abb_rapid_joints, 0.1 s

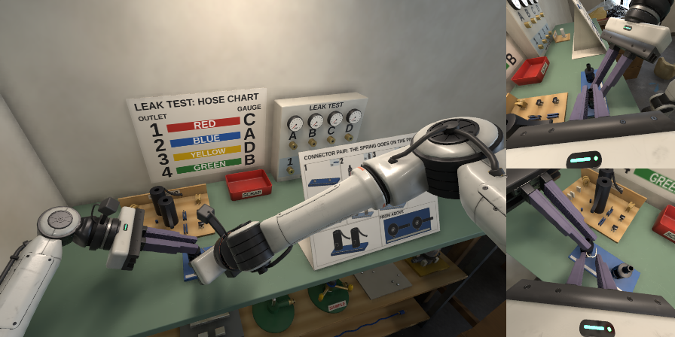R joints 93 20 -120 105 -141 47 -96, 525 11 47, 54 32 -78, 51 -86 0, 24. L joints 36 15 -18 74 79 -85 -70, 544 40 82, 5 -86 -52, -100 -5 -1, 12. Torso joints 385. Base. Camera 156 -20 552, 80 -19 -56, -23 -97 0
T_ROB_R: MoveAbsJ [92.8,20.1,-120.0,105.4,-141.2,46.8,-96.5], vmax, fine, tool0;
T_ROB_R: g_MoveTo 24.4;
T_ROB_L: MoveAbsJ [36.2,15.4,-18.1,73.5,79.4,-84.6,-69.6], vmax, fine, tool0;
T_ROB_L: g_MoveTo 12.1;
Set_torso [384.8];
Set_base [0.0,0.0,0.0];

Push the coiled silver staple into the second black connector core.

T_ROB_R: MoveAbsJ [92.9,20.3,-120.2,105.2,-141.0,46.0,-97.1], vmax, fine, tool0;
T_ROB_R: g_MoveTo 18.2;
T_ROB_L: g_MoveTo 8.3;
Set_base [0.0,0.1,0.0];
